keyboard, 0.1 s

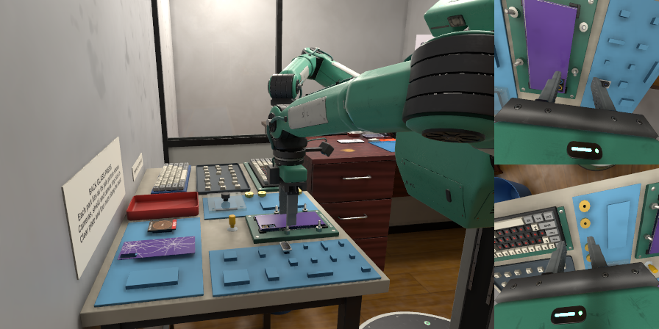R 104 260 993, 0 100 0, 15 0 -99, 36. L 86 315 702, 0 100 0, 15 0 -99, 52. Base. Camera 377, 0 27 96, 100 1 0

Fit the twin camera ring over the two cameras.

L> a2 s14 x12
